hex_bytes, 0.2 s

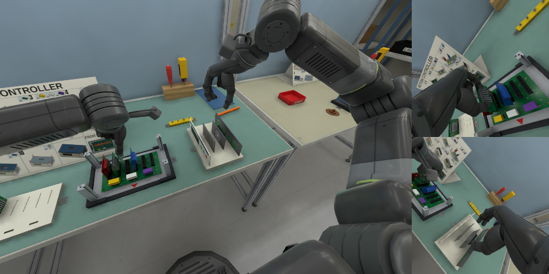R 42 232 388, 0 100 0, -68 0 74, 46, tips 15 16 124, 24 77 125, 6 78 125, -10 40 66, -21 40 60. L -275 365 322, -23 96 -15, 46 -3 -89, 21, tips 18 -22 124, 18 -70 126, 6 -45 63, -10 -43 56, -22 -42 51. Base. Camera 502, 2 70 71, 100 -2 0

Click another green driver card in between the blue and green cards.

80A8037FE80080080086380080080080080080080080080080080080080080080086C7F6984800800800F0E800800800800800800800800800800800800800800800800800800
